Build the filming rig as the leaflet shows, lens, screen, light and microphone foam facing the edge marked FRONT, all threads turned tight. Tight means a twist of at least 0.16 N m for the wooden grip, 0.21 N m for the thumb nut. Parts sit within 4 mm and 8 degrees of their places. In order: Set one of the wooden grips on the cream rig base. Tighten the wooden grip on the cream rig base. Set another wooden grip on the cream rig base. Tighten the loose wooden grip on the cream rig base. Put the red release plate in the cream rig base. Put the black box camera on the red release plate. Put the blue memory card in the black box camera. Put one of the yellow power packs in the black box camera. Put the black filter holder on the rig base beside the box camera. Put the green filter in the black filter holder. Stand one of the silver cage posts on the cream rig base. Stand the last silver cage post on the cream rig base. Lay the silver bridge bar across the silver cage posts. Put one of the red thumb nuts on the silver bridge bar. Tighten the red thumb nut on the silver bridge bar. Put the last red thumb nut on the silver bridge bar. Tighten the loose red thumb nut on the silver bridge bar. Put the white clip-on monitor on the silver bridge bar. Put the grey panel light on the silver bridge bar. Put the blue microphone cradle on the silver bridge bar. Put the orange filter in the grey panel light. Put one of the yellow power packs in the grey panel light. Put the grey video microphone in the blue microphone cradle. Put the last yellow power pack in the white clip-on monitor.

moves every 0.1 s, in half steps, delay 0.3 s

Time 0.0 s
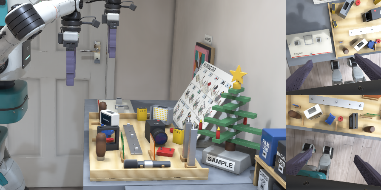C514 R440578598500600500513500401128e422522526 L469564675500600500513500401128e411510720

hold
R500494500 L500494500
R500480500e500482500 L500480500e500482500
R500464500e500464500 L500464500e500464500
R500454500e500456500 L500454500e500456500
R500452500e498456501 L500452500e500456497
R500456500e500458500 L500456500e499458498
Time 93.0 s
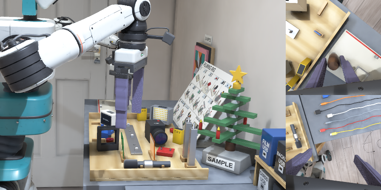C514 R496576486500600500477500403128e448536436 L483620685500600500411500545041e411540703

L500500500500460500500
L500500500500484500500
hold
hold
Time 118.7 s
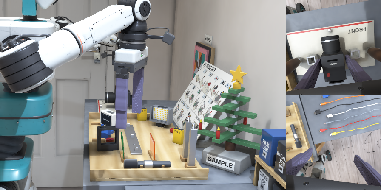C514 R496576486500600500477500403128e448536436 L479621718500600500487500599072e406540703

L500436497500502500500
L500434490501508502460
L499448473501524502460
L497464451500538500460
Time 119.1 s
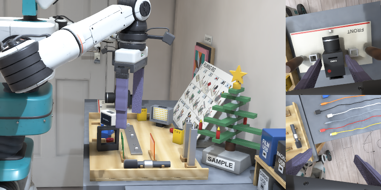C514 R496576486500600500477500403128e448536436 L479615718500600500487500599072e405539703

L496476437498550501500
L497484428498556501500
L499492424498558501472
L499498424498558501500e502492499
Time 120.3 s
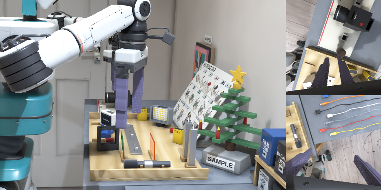C514 R496576486500600500477500403128e448536436 L477604675500600501587499550025e407535703

L498566458498534501500
L499548473500522500500e522504495
L500528487499510498500e510500497
L500514497
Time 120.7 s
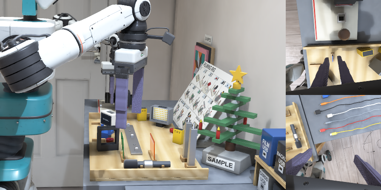C514 R496576486500600500477500403128e448536436 L477617663499600500598500519025e414537702

L500506500
L500504500
hold
hold
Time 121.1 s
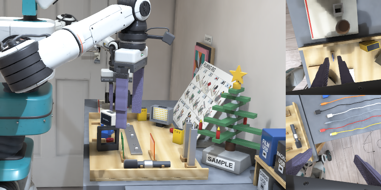C514 R496576486500600500477500403128e448536436 L477621662500600500599500514025e415537701

hold
L498516501
L498530501
L498532501
L500524500
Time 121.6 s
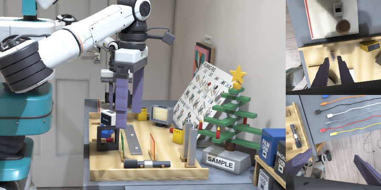C514 R496576486500600500477500403128e448536436 L477622662500600500599500514025e415537701

L500512500
hold
L500500500
L500500500500500500475
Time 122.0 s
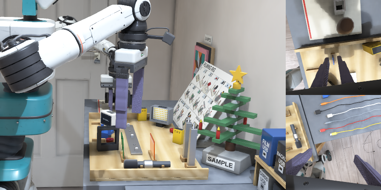C514 R496576486500600500477500403128e448536436 L476628662500600500599500514025e416539701

hold
hold
hold
hold
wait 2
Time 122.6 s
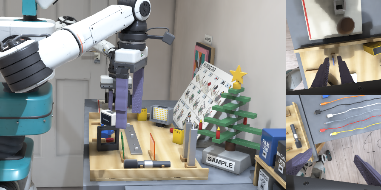C514 R496576486500600500477500403128e448536436 L476628662500600500599500514011e416539701

hold
L500476500
L500448503
L499422521
L498406540
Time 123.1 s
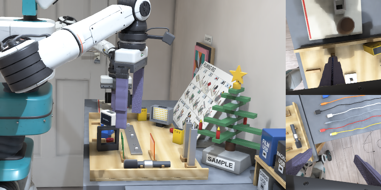C514 R496576486500600500477500403128e448536436 L476628662500600500599500514002e416539701

L499402560e462482504
L498412575
L498436594501502502500
L498462611
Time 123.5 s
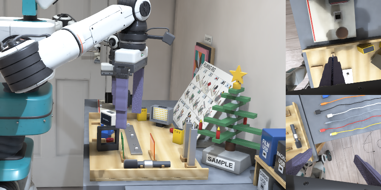C514 R496576486500600500477500403128e448536436 L476609668501600500599499514002e408535702

L499484621
L498500624
L497512619
L497520609
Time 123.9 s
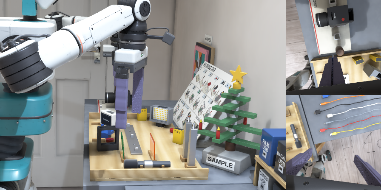C514 R496576486500600500477500403128e448536436 L476597689500600499599500513002e401537703

L499528582e504496499
L501532550503502500500e504498499
L503522523
L501516507
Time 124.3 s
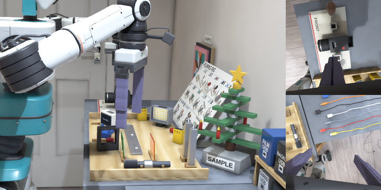C514 R496576486500600500477500403128e448536436 L475600714500600499599500514002e401538703

L498508501
hold
L500502500
hold
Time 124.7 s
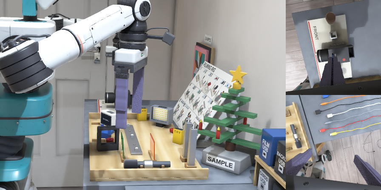C514 R496576486500600500477500403128e448536436 L475604718500600500599500512002e402538703

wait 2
L500502500
L500504500
L500506500
L499506498
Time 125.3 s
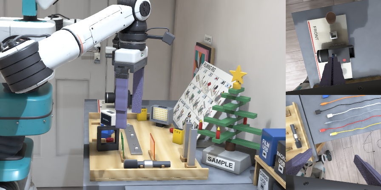C514 R496576486500600500477500403128e448536436 L475605718500600500599500513002e402538703

L499508498
L500510500
L500510500
L500510500
